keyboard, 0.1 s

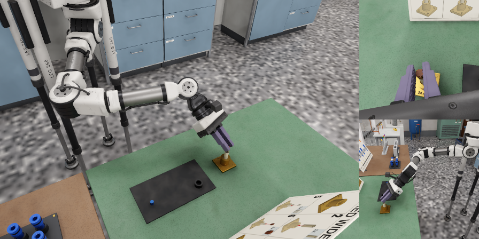R 169 602 537, 61 63 -49, -63 0 -78, 13. Camera 1496, 2 68 74, 100 -3 0

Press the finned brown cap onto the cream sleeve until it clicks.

> f2 x13
